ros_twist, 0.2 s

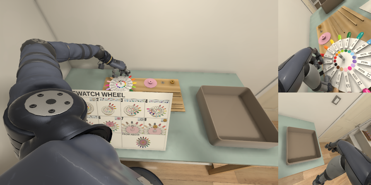R 475 -183 417, 0 0 -100, 100 0 0, 96, tips 15 -12 123, 21 106 124, 4 106 125, -13 107 122, -28 104 102. L 472 547 58, 2 -2 -100, -74 67 -3, 29, tips 16 -15 107, 16 -75 108, 6 -43 73, -10 -41 66, -22 -39 59. Base. Head 43 51. Camera 106 51 645, 46 42 -78, 68 -74 0

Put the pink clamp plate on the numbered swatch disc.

right_twist: {linear: {x: 0.000, y: 0.000, z: 0.000}, angular: {x: 0.00, y: 0.00, z: 0.00}}
right_gripper: {position: 0.096}
right_thumb: {thumb_x: 0.000, thumb_y: 0.000, thumb_z: 0.000}
right_index: {index_x: 0.000, index_y: 0.000, index_z: 0.000}
right_middle: {middle_x: 0.000, middle_y: 0.000, middle_z: 0.000}
right_ring: {ring_x: 0.000, ring_y: 0.000, ring_z: 0.000}
right_little: {little_x: 0.000, little_y: 0.000, little_z: 0.000}
left_twist: {linear: {x: 0.073, y: -0.090, z: 0.036}, angular: {x: 0.01, y: 0.01, z: -0.09}}
left_gripper: {position: 0.027}
left_thumb: {thumb_x: 0.001, thumb_y: -0.020, thumb_z: -0.003}
left_index: {index_x: 0.000, index_y: 0.007, index_z: 0.005}
left_middle: {middle_x: 0.000, middle_y: 0.000, middle_z: 0.000}
left_ring: {ring_x: 0.000, ring_y: 0.000, ring_z: 0.000}
left_little: {little_x: 0.000, little_y: 0.000, little_z: 0.000}
cmd_vel: {linear: {x: 0.000, y: 0.000}, angular: {z: 0.00}}
head: {pan: 0.00, tilt: 0.00}
